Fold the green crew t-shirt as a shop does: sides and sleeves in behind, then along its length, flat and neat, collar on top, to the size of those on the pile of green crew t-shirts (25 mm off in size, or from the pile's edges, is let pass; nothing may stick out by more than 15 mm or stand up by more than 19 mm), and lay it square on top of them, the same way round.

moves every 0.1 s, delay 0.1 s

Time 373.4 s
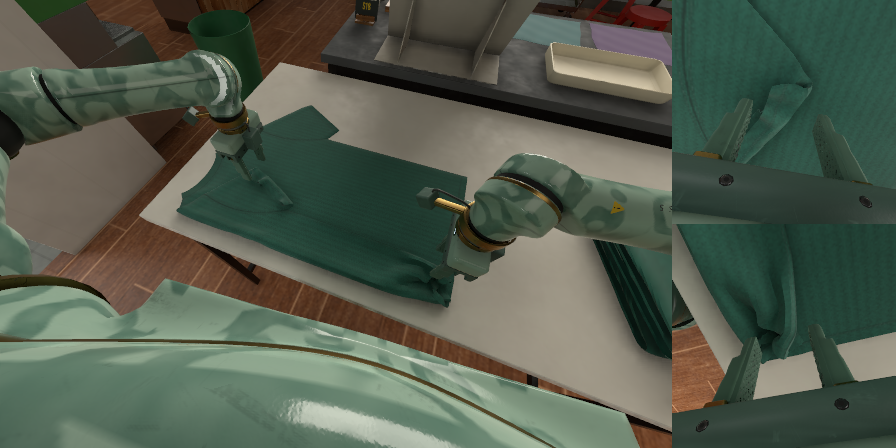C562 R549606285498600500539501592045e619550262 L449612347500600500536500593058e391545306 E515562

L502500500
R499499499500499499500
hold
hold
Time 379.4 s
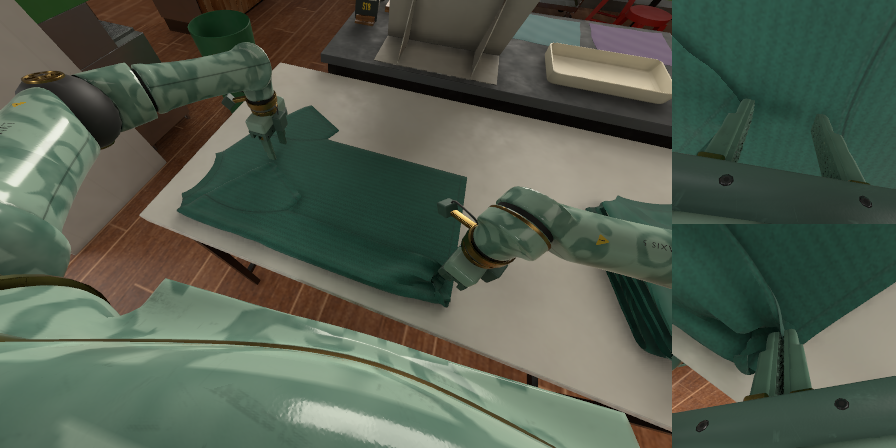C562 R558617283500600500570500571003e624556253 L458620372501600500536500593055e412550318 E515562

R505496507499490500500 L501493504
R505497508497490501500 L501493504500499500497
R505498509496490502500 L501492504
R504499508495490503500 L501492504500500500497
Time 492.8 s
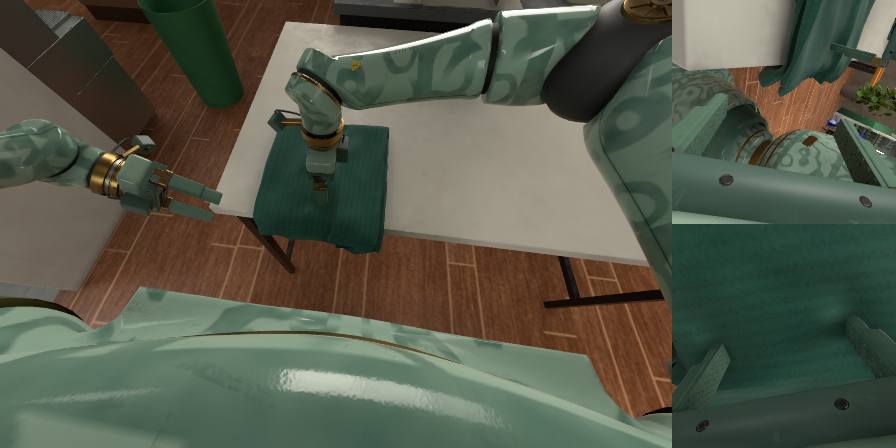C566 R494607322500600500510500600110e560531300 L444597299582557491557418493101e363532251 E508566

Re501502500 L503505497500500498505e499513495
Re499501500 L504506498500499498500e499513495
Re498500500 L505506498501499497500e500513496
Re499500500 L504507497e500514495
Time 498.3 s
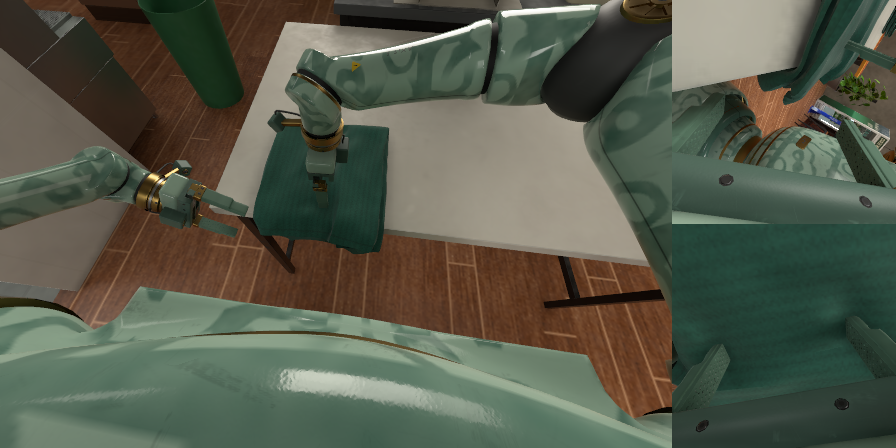C566 R494607322500600500510500600110e560531300 L451606295585550483551414504106e364550252 E508566

L494501500499497500500e499501492
L493501499499497500500e499500492
L494501500499497500500e499500493
L495500500499497500500e500501494
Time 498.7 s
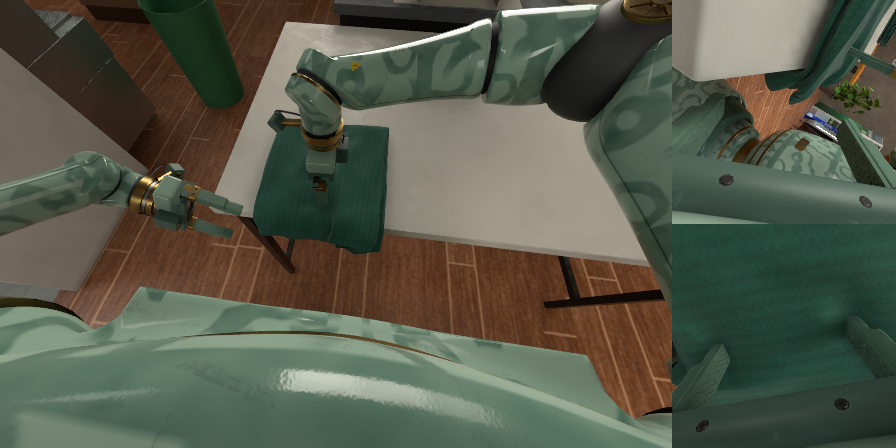C566 R494607322500600500510500600110e560531300 L449607295586550486551414508106e364550248 E508566

L496500500
L496500500500499501500
L497500500500499501500
hold
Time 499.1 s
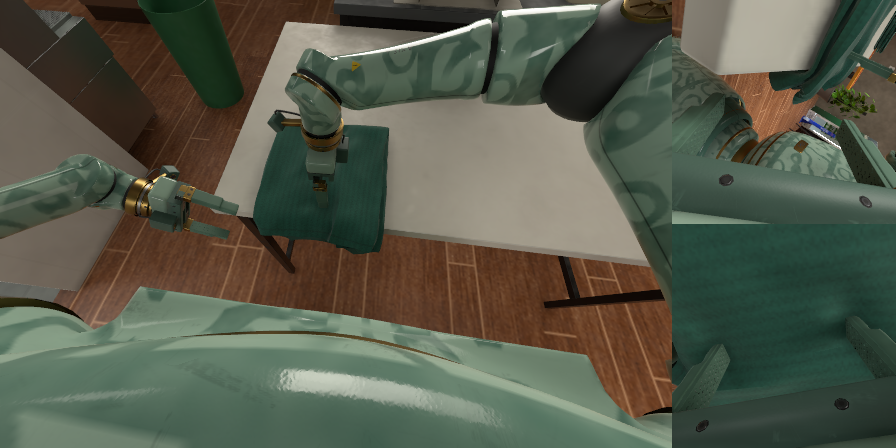C566 R494607322500600500510500600110e560531300 L447607296586550488551415510106e364550246 E508566

hold
hold
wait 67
L501502501502499499500
L503504502504499498500e503515492
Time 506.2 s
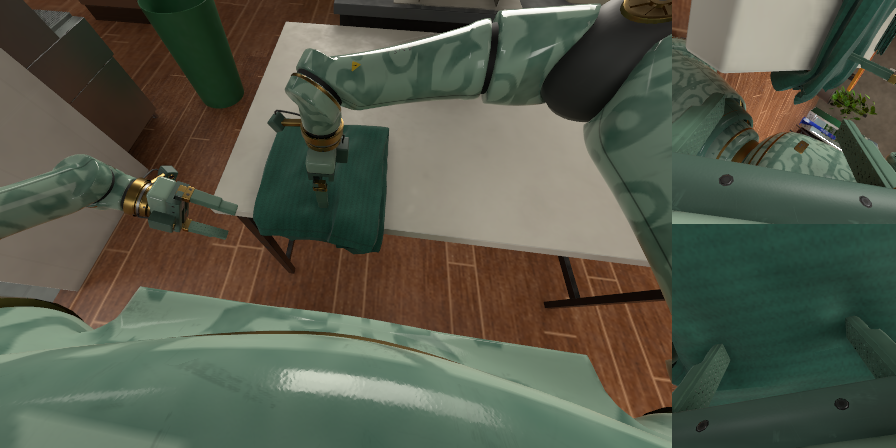C566 R494607322500600500510500600110e560531300 L447608296586550489551414510106e364551246 E508566

L504505503506499497500e504521487
L505505503508498497500e506523485
L507506503509498497500e508527482
L508506503509498497504e512532480
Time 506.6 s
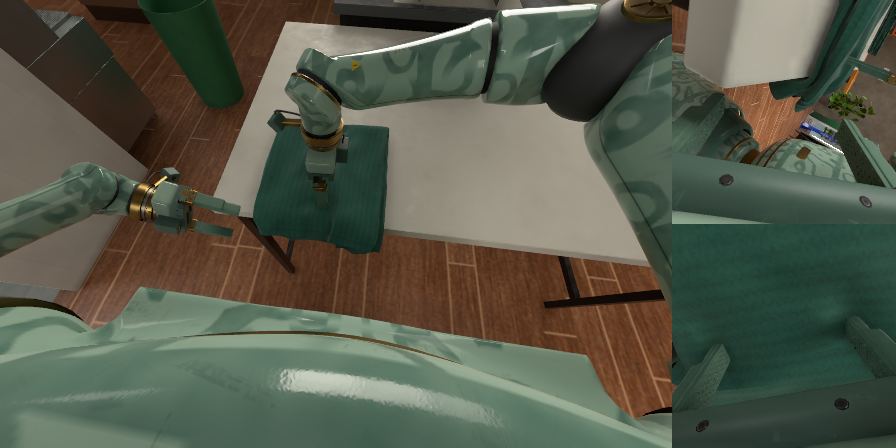C566 R494607322500600500510500600110e560531300 L449609297588547495547412503106e366561240 E508566

L509506503510497496500e516534477
L511505502511497495500e519535476
L512504501511498496500e521534478
L513503500509498497500e522531480
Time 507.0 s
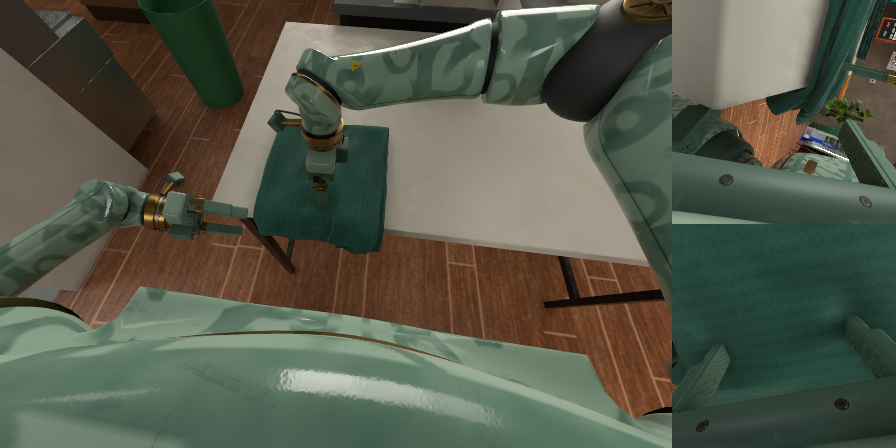C566 R494607322500600500510500600110e560531301 L453612298591541505542410491110e374576230 E508566

L515501500507498498500e523527484
L517501499505498498500e522524488
L518501499504499498500e518519492
L519502498504499499500
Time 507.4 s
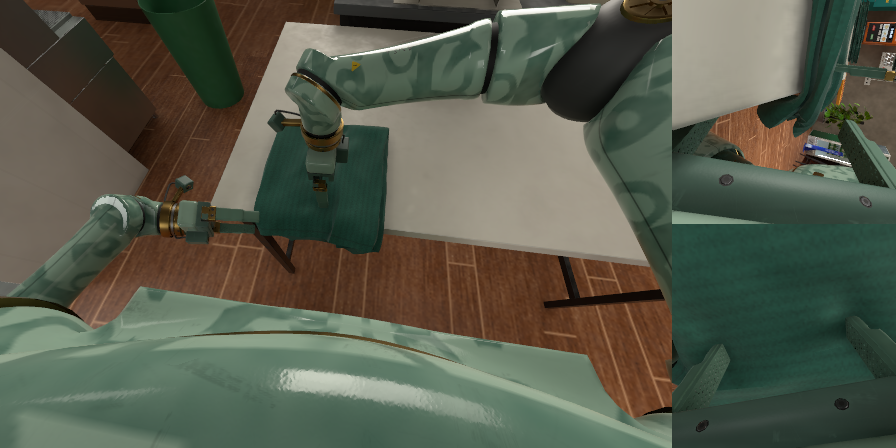C566 R494607322500600500510500600110e560531300 L460613298592538511539410483110e383586225 E508566

L518501498504499499500
L518500498503499499500
L517500498503499499500
L516500498503499499500
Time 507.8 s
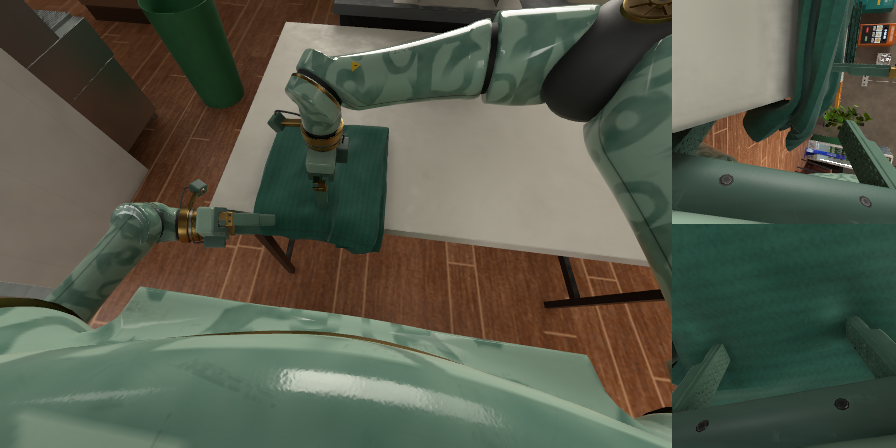C566 R494607322500600500510500600110e560531300 L468613297592535514538410479110e388591224 E508566

L514500498502499499500
L511500498501500499500
L506500498
hold
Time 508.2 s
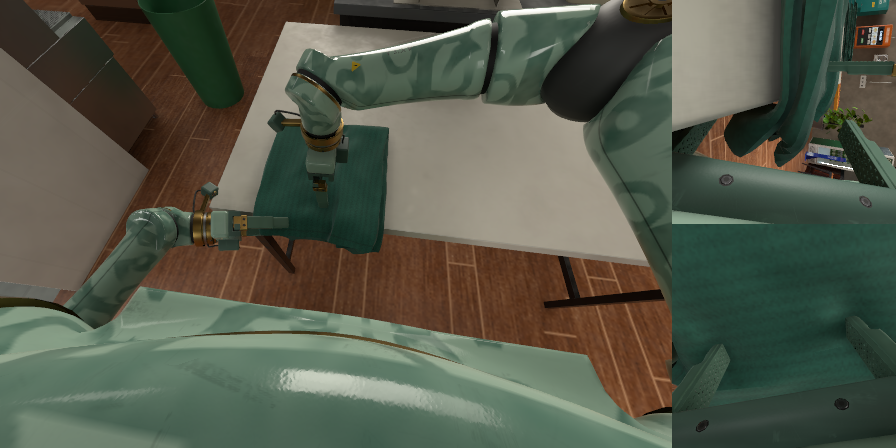C566 R494607322500600500510500600110e560531300 L473614297593534516537410476110e391593223 E508566

hold
L500499500
hold
hold
L500500500
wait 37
L500498498500500500497
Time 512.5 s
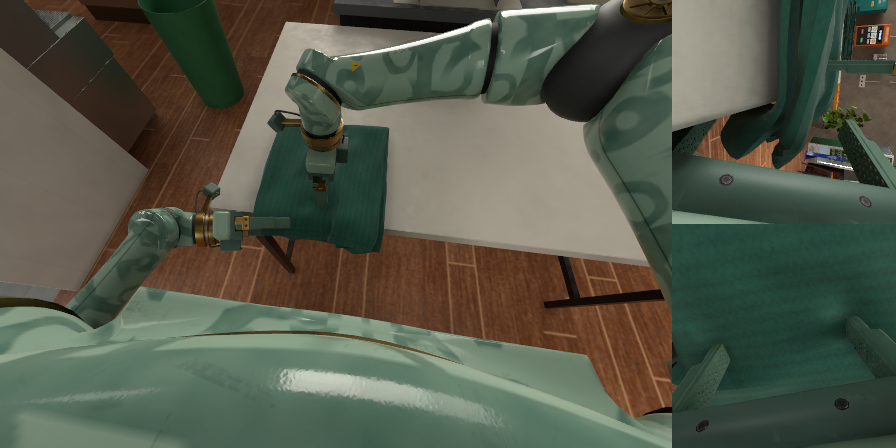C566 R494607322500600500510500600110e560531300 L473614297593534516537410476110e391593223 E508566

L500496497499501501494
L499495497498502501500
L499495498498503501491
L499495498498502501500
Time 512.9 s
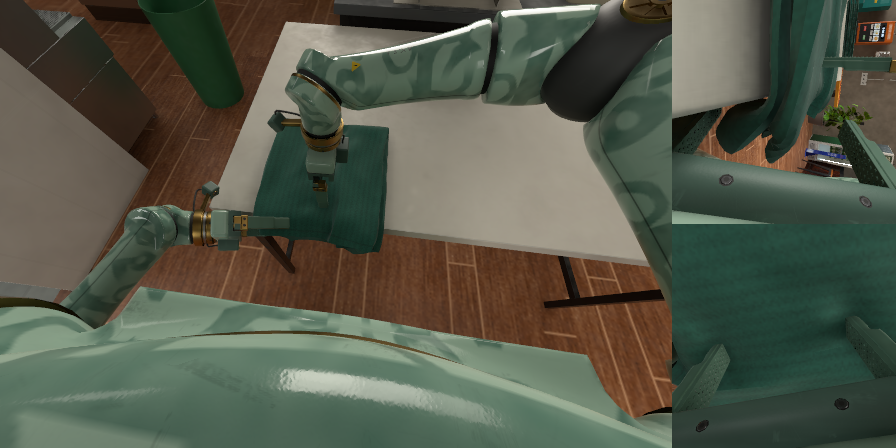C566 R494607322500600500510500600110e560531300 L473612296593535513537410478110e389591225 E508566

L499495498498502501500
L498495498498502501491
L498495499497502501485
L499495499497502501500
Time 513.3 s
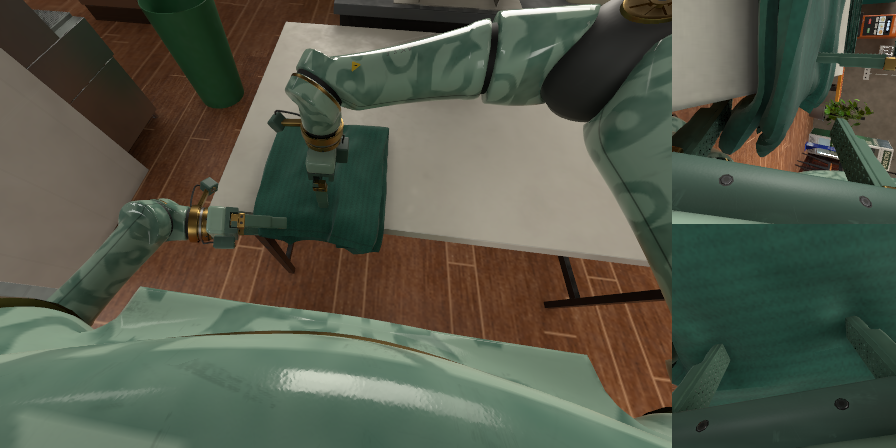C566 R494607322500600500510500600110e560531300 L472610295592537509538410480086e386589227 E508566

L499495499497502501492
L498496499497502501500
L498496499497502500490
L498497499496501500500
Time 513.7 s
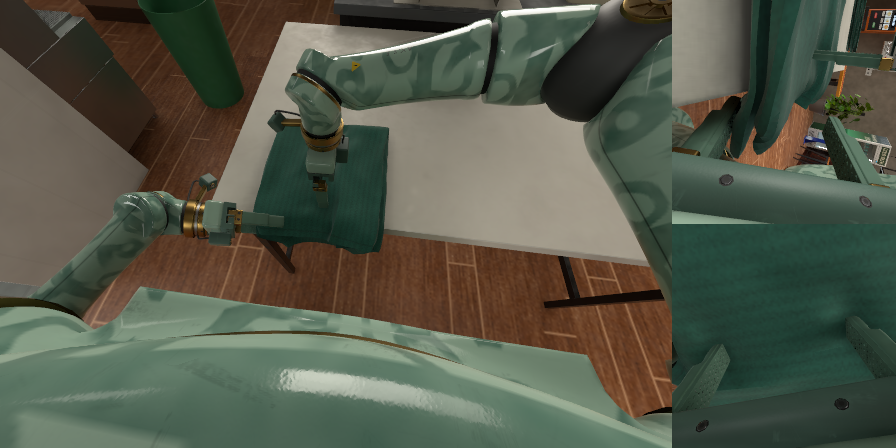C566 R494607322500600500510500600110e560531300 L471608295592538504538409483068e383587231 E508566

L498497500496501500489
L498497501496501500500
L497498502496501500490
L497498501497501500500
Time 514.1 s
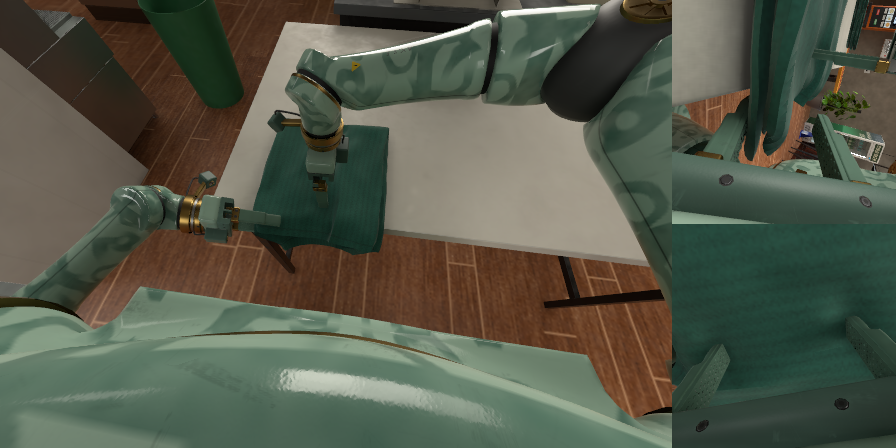C566 R494607322500600500510500600110e560531300 L470607295592539501538408488047e381586233 E508566

L498498501497501500490
L498499501497501500500
L497500501497501499490
L497500500498500499500
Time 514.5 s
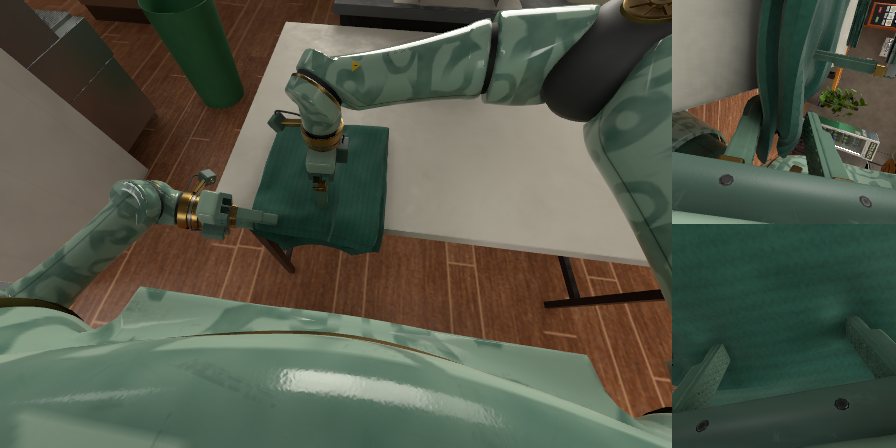C566 R494607322500600500510500600110e560531300 L469607296592538498538408492027e380585235 E508566

L498500500498500500490
L498500500498500500500
L498501501498500499500
hold
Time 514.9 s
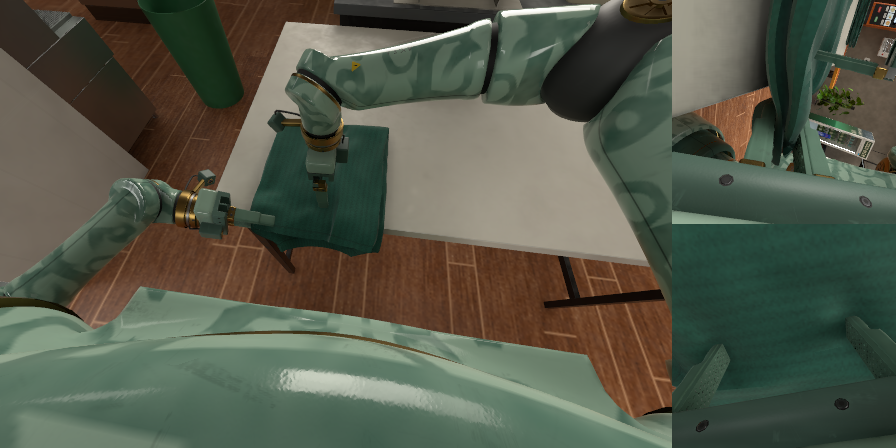C566 R494607322500600500510500600110e560531300 L468607296593537497537407494017e380584236 E508566

hold
hold
L500499499500500500492
hold
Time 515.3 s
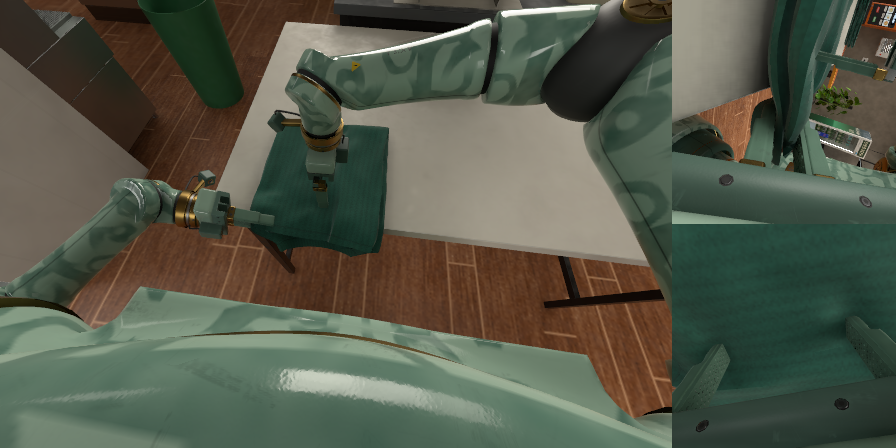C566 R494607322500600500510500600110e560531300 L468607296593537497537407495010e380584236 E508566

hold
L500500500
L500500500500500500495
L500500500500500500495
hold
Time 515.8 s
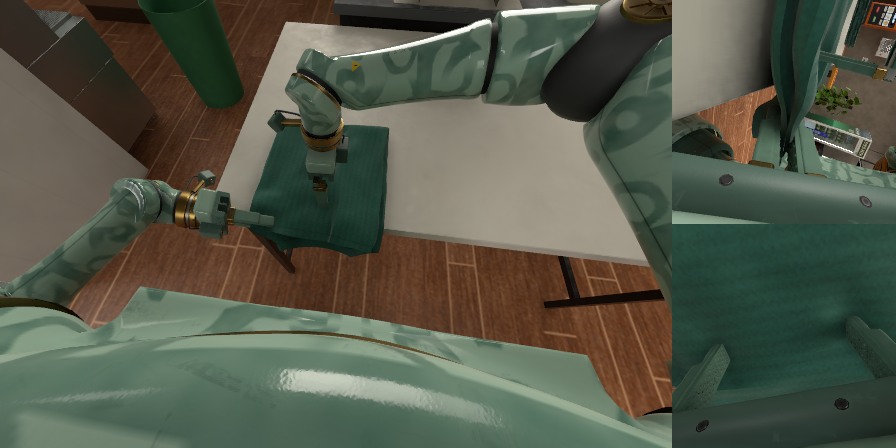C566 R494607322500600500510500600110e560531300 L468607296593537497537407495008e380584236 E508566

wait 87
R500499500
R500496500500499500500
R500494499500498501500
R501491499
R501489499500499502500
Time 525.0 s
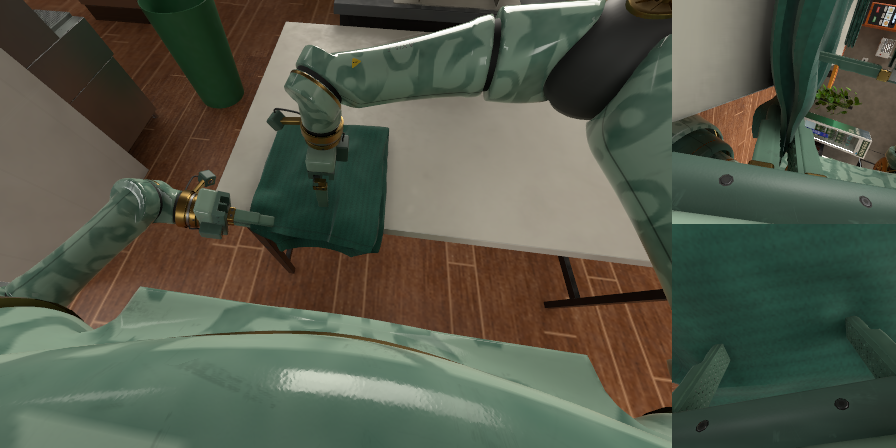C566 R494605322499600500508500600110e561530300 L468607296593537497537407495008e380584236 E508566

R501488499500499502500
R501488499500498502500
R501489499500498501500
R502489499500498502500
